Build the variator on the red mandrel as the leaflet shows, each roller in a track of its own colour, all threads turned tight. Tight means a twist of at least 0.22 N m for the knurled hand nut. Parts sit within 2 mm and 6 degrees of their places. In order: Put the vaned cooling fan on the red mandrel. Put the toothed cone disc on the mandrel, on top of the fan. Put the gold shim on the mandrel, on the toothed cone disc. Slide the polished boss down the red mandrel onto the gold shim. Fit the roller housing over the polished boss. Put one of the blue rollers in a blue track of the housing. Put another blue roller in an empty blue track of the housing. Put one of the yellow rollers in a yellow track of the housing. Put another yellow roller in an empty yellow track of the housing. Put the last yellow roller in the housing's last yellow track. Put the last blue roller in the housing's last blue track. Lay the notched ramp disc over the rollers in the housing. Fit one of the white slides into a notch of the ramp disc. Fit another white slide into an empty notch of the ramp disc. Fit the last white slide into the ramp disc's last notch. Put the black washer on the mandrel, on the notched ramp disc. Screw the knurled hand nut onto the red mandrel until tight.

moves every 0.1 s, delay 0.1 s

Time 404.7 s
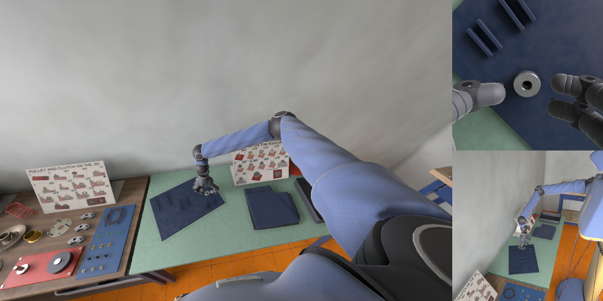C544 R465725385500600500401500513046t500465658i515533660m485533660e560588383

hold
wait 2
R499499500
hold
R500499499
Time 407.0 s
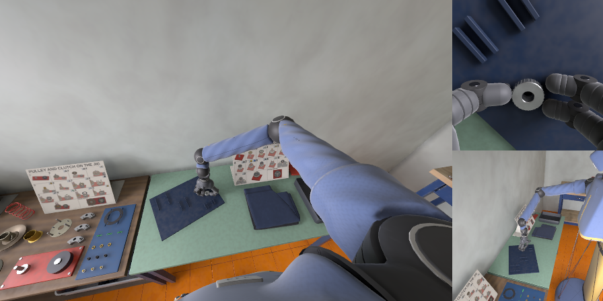C544 R465732385500600500401500513033t500472658i515528660m485527660e560593382

R500500499t500498500i500495500m500495500
Ri500495500m500495500
Ri500495500m500495500
Ri500495500m500495500
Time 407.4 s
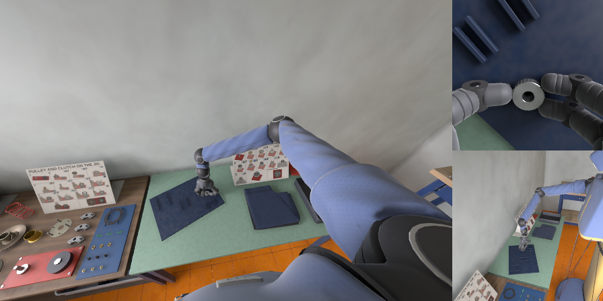C544 R465732385500600500401500513029t500472659i515523660m485523660e560593382

Ri500495500m500501500
Ri500495500
Rt500504499i500499499m500498499
Rt500508498i500497499m500495499
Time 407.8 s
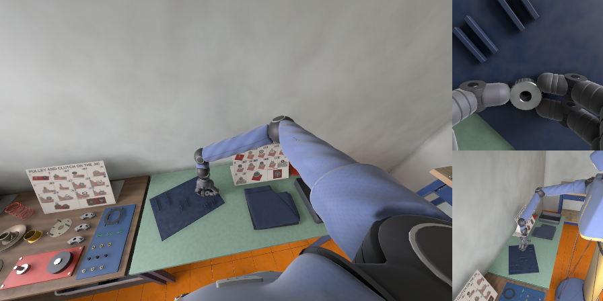C544 R465732385500600500401500513027t500470659i515519660m485521660e560593382

Rt500511496i500495497m500492497
Ri500494497
R499497499t500509497i500492497m500492497
R499493499
